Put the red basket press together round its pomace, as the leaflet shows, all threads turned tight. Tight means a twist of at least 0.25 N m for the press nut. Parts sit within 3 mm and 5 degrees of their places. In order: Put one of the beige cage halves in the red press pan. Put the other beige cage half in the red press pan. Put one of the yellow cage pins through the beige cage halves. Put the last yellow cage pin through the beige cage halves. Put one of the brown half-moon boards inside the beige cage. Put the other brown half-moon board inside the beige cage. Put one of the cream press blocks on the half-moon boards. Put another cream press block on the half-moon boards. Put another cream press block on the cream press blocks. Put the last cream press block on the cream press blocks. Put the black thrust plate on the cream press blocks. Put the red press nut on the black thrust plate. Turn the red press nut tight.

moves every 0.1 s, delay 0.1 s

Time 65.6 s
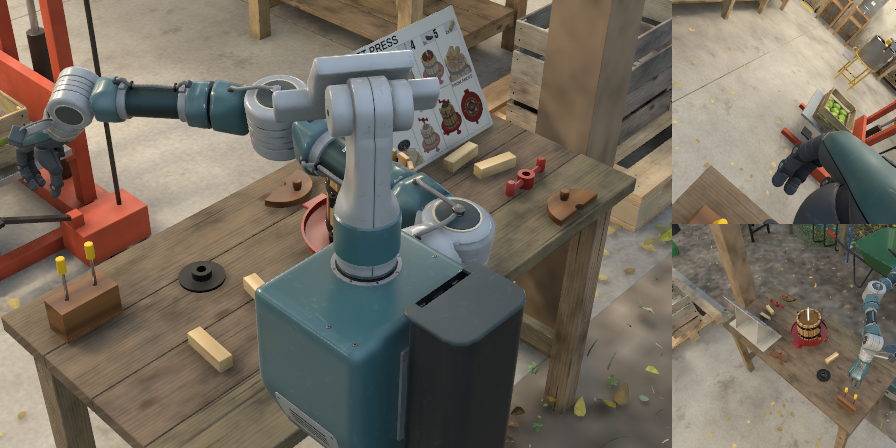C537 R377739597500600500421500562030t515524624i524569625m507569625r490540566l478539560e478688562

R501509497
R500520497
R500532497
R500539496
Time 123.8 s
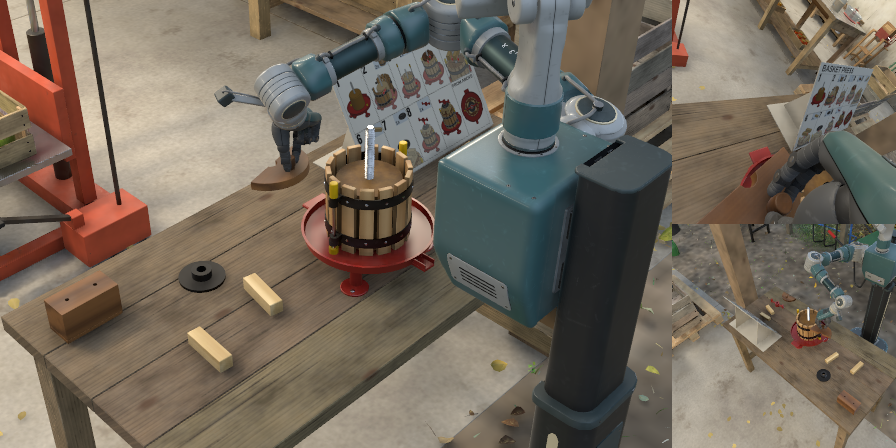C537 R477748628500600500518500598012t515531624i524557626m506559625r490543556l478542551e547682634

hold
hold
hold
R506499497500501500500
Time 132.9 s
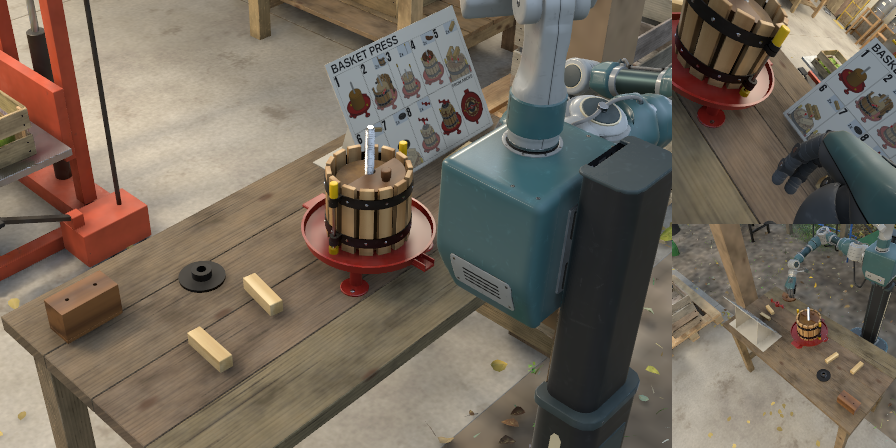C537 R589777671499600499407499536033t515523624i524571626m506571626r490540566l478539559e662707605

R524510511500481499500
R523510512500481500500e487490520
R524510512501482500500e484486524
R524510511501482499500e482487524
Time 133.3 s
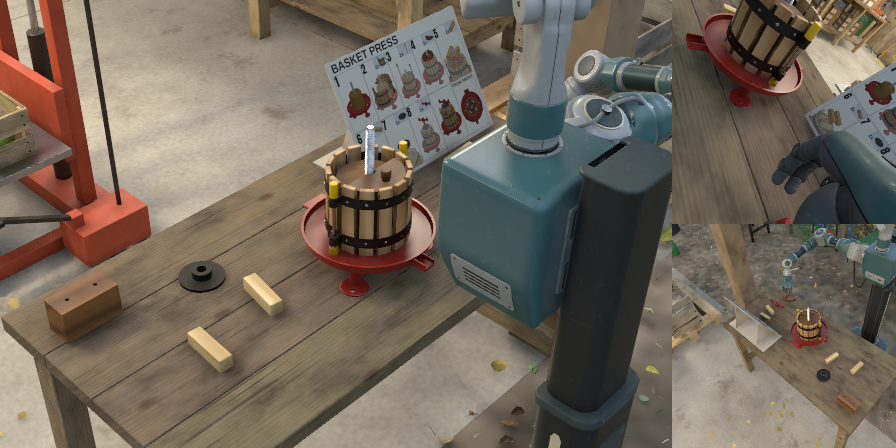C537 R601782677499600499400499505033t515523624i524571626m506571626r490540566l478539559e658706611

R524509511500481499500e477489527
R524510511500481500500
R524511512500482500500
R523517511501483500500
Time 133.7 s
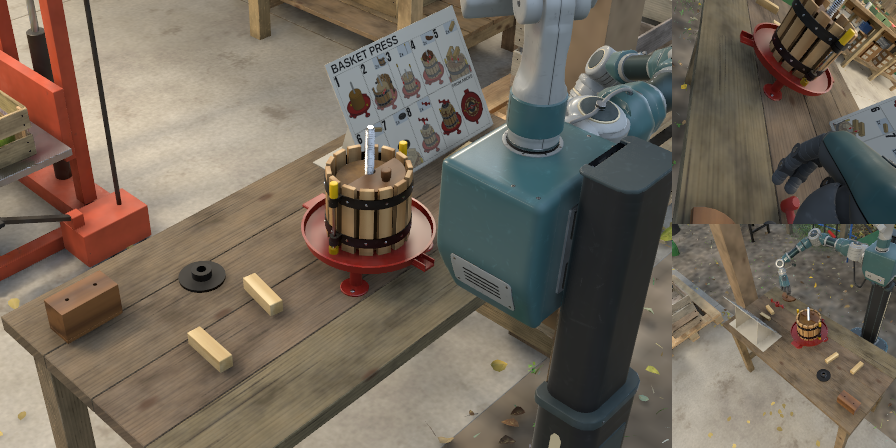C537 R612787683499600499403499478033t515523624i524571626m506571626r490540566l478539559e649701622

R519524509501485500500
R511525504501490499500e473525517
R504521500e486526508
R504513497500499500500e491517502
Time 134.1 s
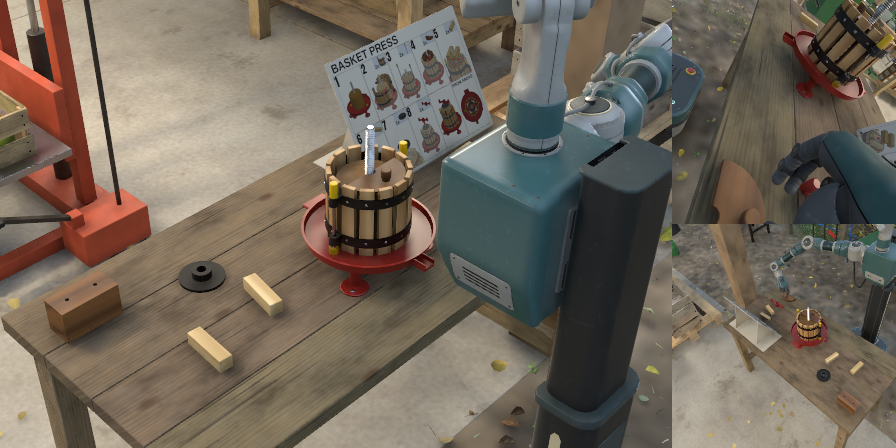C537 R619795687499600500409499459033t515523624i524571626m506571626r490540566l478539559e635705633

hold
hold
hold
hold
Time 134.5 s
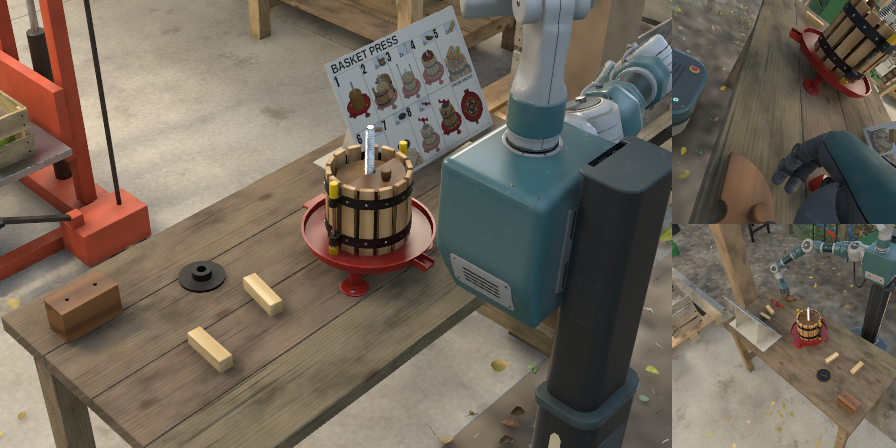C537 R620800687499600500410499457033t515523624i524571626m506571626r490540566l478539559e634709633

hold
R500498497
hold
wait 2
R502507498500501499500
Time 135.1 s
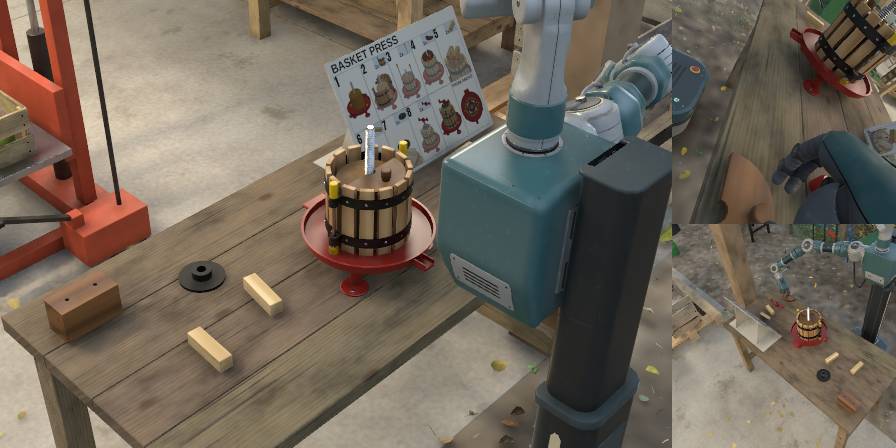C537 R620800687499600500410499457033t515523624i524571626m506571626r490540566l478539559e634709633

R503515498
R501519498
R500518498
R500511497
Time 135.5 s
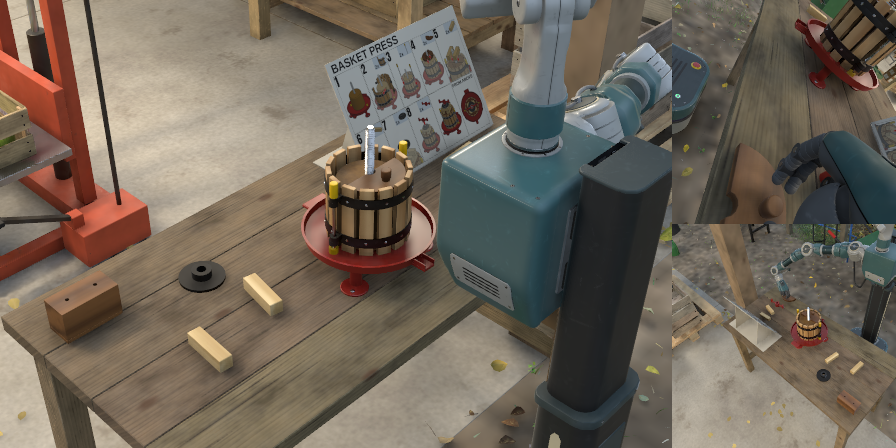C537 R621806688500600500409500457033t515523624i524571626m506571626r490540566l478539559e631713634

hold
R500498498
Rt500503500i499496500m500497500
Rt500505500i499494500m500494500
Ri500494500
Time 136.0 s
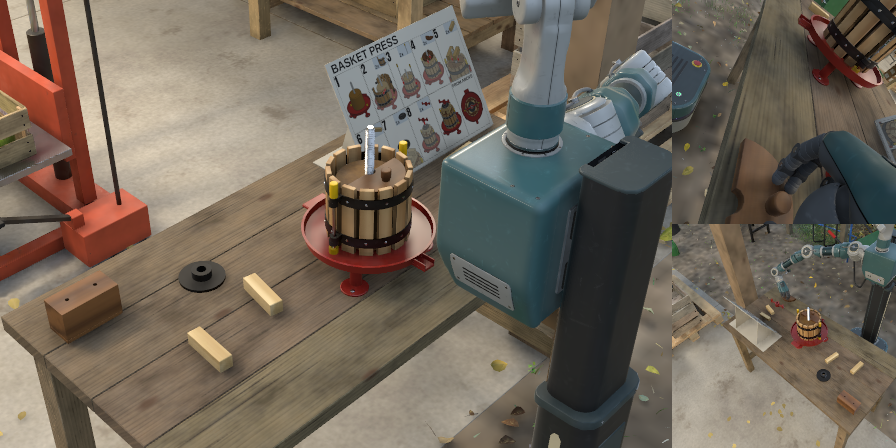C537 R621809687500600500409500458032t515523624i524570626m506570626r490540566l478539559e630717634

Rt500504500i500494500m500494500
Rt500504500i500494500m500494500
Rt500504500i500494500m500494500
Rt500504500i500493499m500494499
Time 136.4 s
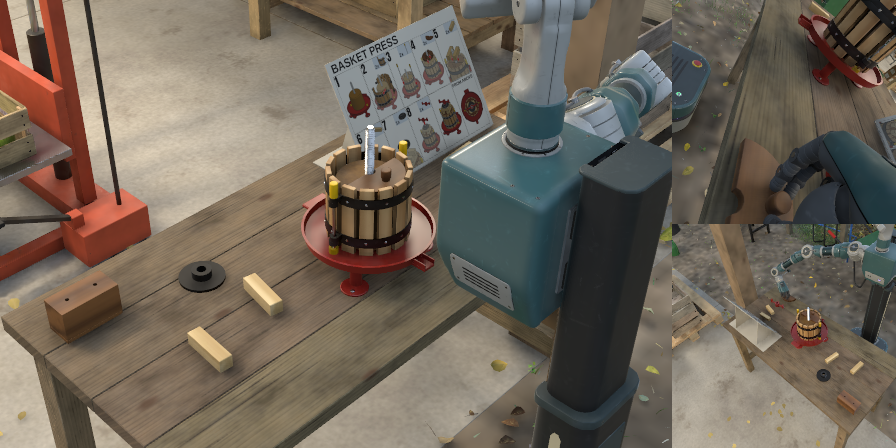C537 R621809687500600500409500457020t515528624i524563626m506563626r490540566l478539559e630717634

Rt500499500i500498499m500494499
Rt500503499i500497499m500499499
Rt501508498i499496499m500499499r500500499l501500499
Rt501513497i499495499m500498499r500500497l501500497
